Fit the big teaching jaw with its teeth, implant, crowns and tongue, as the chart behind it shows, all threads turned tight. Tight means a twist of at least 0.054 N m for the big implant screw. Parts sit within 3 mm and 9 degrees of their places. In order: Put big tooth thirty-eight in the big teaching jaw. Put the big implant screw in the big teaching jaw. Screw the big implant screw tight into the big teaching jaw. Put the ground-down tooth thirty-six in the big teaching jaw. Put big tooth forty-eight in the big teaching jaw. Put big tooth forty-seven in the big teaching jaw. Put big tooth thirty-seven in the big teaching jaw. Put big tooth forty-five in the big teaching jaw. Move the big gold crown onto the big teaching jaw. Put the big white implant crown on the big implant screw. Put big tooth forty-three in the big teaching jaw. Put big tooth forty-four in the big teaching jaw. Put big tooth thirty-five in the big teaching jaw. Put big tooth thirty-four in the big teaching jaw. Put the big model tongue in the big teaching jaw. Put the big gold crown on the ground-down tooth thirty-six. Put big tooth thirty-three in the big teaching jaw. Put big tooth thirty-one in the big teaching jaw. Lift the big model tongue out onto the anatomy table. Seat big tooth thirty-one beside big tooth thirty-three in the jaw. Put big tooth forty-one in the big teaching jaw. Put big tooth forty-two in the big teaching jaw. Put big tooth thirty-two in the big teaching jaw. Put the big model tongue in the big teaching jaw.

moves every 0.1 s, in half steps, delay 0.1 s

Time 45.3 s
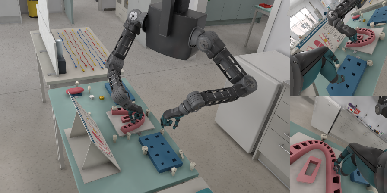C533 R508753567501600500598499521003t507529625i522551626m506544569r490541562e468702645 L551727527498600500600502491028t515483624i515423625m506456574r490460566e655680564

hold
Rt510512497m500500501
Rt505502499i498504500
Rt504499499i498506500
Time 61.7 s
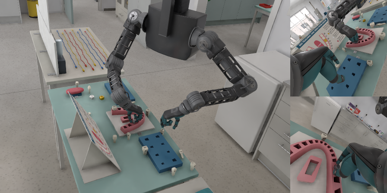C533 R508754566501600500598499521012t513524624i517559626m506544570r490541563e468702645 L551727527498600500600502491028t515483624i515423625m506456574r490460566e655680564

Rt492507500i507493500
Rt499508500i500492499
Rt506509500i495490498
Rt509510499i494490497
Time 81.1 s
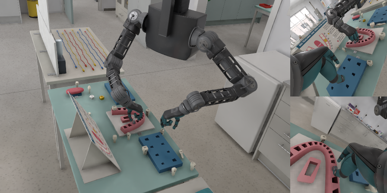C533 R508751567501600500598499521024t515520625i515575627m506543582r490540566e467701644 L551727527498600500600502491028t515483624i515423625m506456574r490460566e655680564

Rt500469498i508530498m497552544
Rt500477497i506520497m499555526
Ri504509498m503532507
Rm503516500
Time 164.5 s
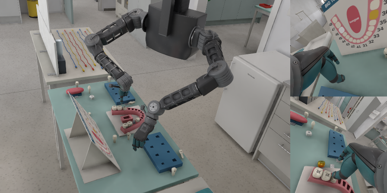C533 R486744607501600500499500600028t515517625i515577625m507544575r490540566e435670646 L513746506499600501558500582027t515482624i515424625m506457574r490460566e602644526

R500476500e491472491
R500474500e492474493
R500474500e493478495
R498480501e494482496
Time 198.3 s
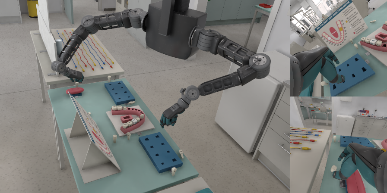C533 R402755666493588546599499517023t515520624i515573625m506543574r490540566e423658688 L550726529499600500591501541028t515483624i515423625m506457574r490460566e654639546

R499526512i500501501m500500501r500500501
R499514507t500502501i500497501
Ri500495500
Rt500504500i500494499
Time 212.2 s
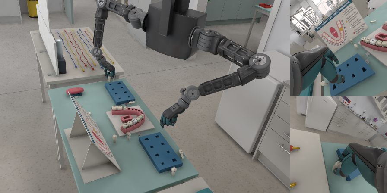C533 R456759699500600499596500472009t515529624i516563625m506544572r490540563e442630737 L550726529499600500591501541028t515483624i515423625m506457574r490460566e654639546

Rt501512497m500500497r500500497
Rm500500497r500500497
hold
R500498500m500500497r500501497
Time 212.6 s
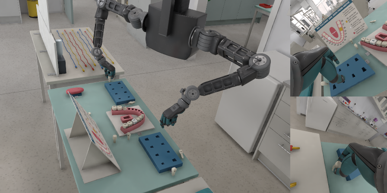C533 R456759699500600499596500472009t515529624i516563625m506544568r490540560e442630737 L550726529499600500591501541028t515483624i515423625m506457574r490460566e654639546

R500488500
R500472500m500500497r500501498
R500452500
R501434497500498500500m500501498r500501499e543460532
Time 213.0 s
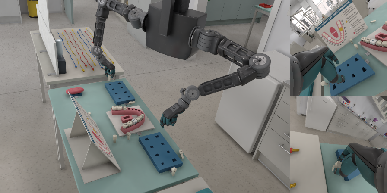C533 R456755699500600499596500472009t515529624i516563625m507544565r490541558e444628739 L550726529499600500591501541028t515483624i515423625m506457574r490460566e654639546

R504424485500492500500
R512426467500482500500
R523444444502468499500m500501499r500501499
R534466420502456499500
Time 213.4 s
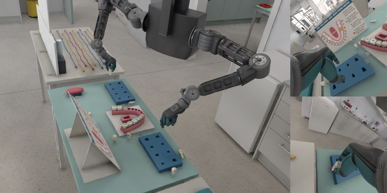C533 R459739692500600499599500486010t515529624i516563625m507545563r490542557e451620743 L550726529499600500591501541028t515483624i515423625m506457574r490460566e654639546

R543486393499442498500
R551496378499432498500
R553500370500428500500
R555500369500428500500
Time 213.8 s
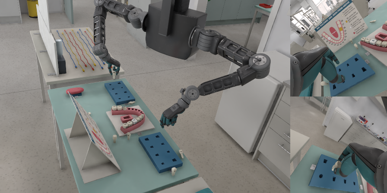C533 R469737668501600500595499532010t515529624i516563625m507546563r490543556e434637727 L550726529499600500591501541028t515483624i515423625m506457574r490460566e654639546

R552500373500430500500e430612347
R551500378500434500500
R549498379500434500500
R552500377500432500500
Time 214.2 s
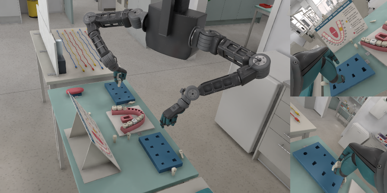C533 R479737646501600500572499570010t515529624i516563625m507546563r490543556e424654702 L550726529499600500591501541028t515483624i515423625m506457574r490460566e654639546

R555500374500428500500
R557500373499428498500
R552502382499432498500
R547506393500440500500e560500349
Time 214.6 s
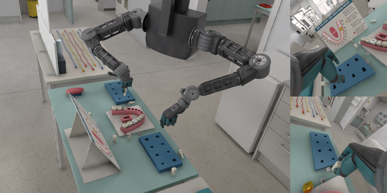C533 R492737616501600501522499598010t515529624i516563625m507546563r490543556e431669653 L550726529499600500591501541028t515483624i515423625m506457574r490460566e654639546

R537516414498452501500e556482375
R527526435498464501500e550488412
R516534465498478501500
R507536487
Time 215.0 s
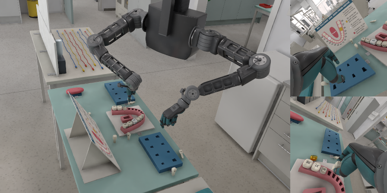C533 R498742602500600501494499600010t515529624i516563625m507546563r490543556e442668634 L550726529499600500591501541028t515483624i515423625m506457574r490460566e654639546

R501530497499498498500
R498520501
R500510500
hold
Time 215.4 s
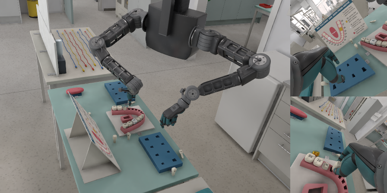C533 R498747602501600501493499600010t515529624i516563625m507546563r490543556e443670634 L550726529499600500591501541028t515483624i515423625m506457574r490460566e654639546

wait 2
R498502501
R498506501498500501500
R498508501
R500510500498498501500
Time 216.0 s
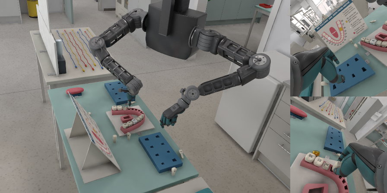C533 R498747602501600500493500600010t515529624i516563625m507546563r490543556e443670634 L550726529499600500591501541028t515483624i515423625m506457574r490460566e654639546

R500512500
R500512500
R500510500
R500510500
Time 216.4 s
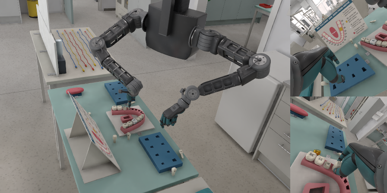C533 R498750602500600500493500600010t515529624i516563625m507546563r490543556e444671634 L550726529499600500591501541028t515483624i515423625m506457574r490460566e654639546

R500510500
R500510500
R500510500
R500510500
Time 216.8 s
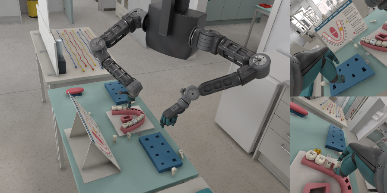C533 R498752602500600500493500600010t515529624i516563625m507546563r490543556e444671634 L550726529499600500591501541028t515483624i515423625m506457574r490460566e654639546

R500510500
R500510500
R500510500
R501510502
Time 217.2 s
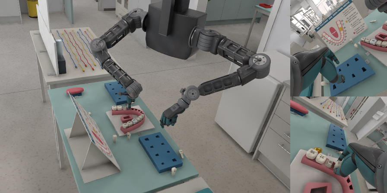C533 R498754602500600499493501600010t515529624i516563625m507546563r490543556e445672634 L550726529499600500591501541028t515483624i515423625m506457574r490460566e654639546

R501512502
R500512500
R500500500
hold
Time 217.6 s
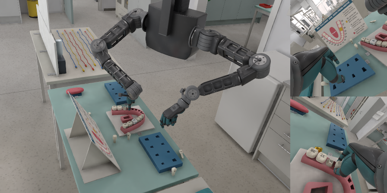C533 R498755602500600500492500600010t515529624i516562625m507546563r490543556e445673633 L550726529499600500591501541028t515483624i515423625m506457574r490460566e654639546

hold
hold
Rt503512497i501490497
hold
Rt502509498i501492498
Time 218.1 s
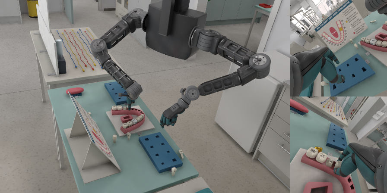C533 R498755602500600500493501600010t515529624i516562625m507546563r490543556e445673633 L550726529499600500591501541028t515483624i515423625m506457574r490460566e654639546

Rt500504499i500497499
Rt499499500i500501500
Rt499497500i500503500
Rt500496500i501505500
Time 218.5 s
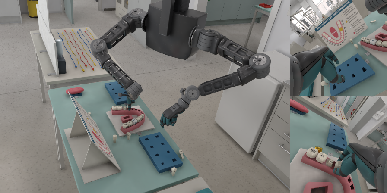C533 R498755602500600499492501600012t515528624i515563625m507546563r490543556e445673634 L550726529499600500591501541028t515483624i515423625m506457574r490460566e654639546

Rt500495500i500507500m500500503r500499504
Rt500497500m500498507r500498506
Rt500499500i499502500m500498507r500497507
R500498500m500499507r500499505
